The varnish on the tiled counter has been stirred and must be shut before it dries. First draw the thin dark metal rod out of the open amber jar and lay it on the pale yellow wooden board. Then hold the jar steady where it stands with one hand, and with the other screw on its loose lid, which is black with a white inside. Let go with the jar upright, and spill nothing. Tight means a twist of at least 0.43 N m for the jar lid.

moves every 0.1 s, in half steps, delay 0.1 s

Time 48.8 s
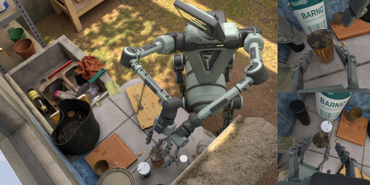C555 R479791373466586463427500568085e455744469 L480812369428548449443501582080e595757440

R444458553500468500500 L558472541e578476500
R443466550502470499500 L561474544
R455474538502476499500 L559474543
R476486521 L552478537
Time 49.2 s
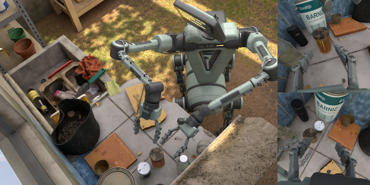C555 R467781385476586456413501549085e441745483 L493806379428547449443501582080e611753439

R492496506501496502500 L540484529
L521492515
hold
hold
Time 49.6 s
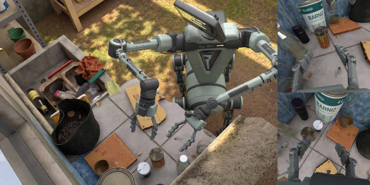C555 R465780387477586455411500545085e438746487 L500802384428547449443501582080e622750441

hold
hold
hold
hold
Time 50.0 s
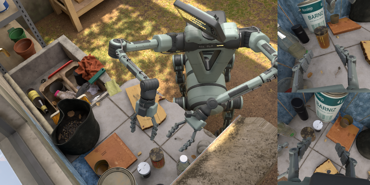C555 R465780387477586455411500546085e438746487 L500803384428548449443501582080e622750441

hold
hold
hold
hold
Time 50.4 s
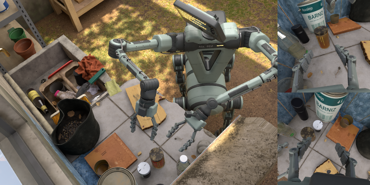C555 R465780387477586455411500546085e438746487 L500803384428548449443501582080e622750441

hold
hold
hold
hold
